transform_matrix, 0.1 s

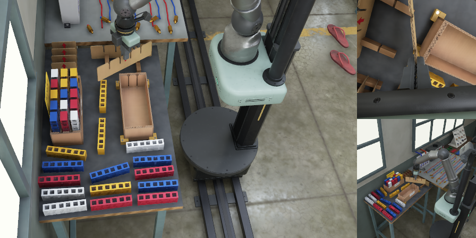R 491 68 967, 1 2 -100, -52 85 1, 2. Base. Camera 561 1130 2093, -16 -56 -81, -98 15 9
matrix: -0.852 -0.524 0.011 0.491 -0.524 0.852 0.023 0.068 -0.021 0.014 -1.000 0.967; gripper: 0.002
base: 0.000 0.000 0.000

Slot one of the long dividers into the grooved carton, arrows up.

matrix: -0.759 -0.651 0.014 0.490 -0.650 0.759 0.034 0.090 -0.033 0.017 -0.999 0.974; gripper: 0.000
